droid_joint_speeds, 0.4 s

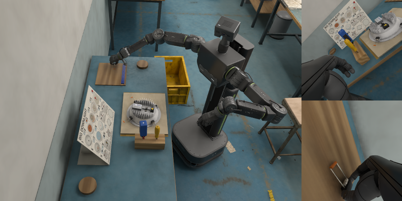R joints 82 62 -115 52 57 -36 34, 550 -660 10, -17 -44 -88, 93 -37 0, 9, tips 13 22 104, 13 52 106, 5 37 55, -8 33 50, -18 33 45. L joints 123 93 -108 126 92 -67 10, 418 329 230, 0 0 -100, -91 42 1, 53, tips 13 -7 104, 20 -72 105, 5 -72 105, -9 -34 55, -18 -32 50. Torso joints 687. Base. Camera 1214 919 1410, -38 -56 -74, -86 51 5

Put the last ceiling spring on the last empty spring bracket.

[0.19, 0.10, -0.15, 0.19, -0.02, -0.03, 0.01, 1.00, 0.000, 0.000, 0.000, 0.000, 0.000, 0.000, 0.000, 0.001, -0.004, -0.001, 0.001, -0.004, -0.001, 0.002, -0.003, 0.00, 0.00, 0.00, 0.00, 0.00, 0.00, 0.00, 0.34, 0.000, 0.000, 0.000, 0.000, 0.000, 0.000, 0.000, 0.000, 0.000, 0.000, 0.000, 0.000, 0.000, 0.000, 0.000, 0.000, 0.000, 0.000, 0.000]
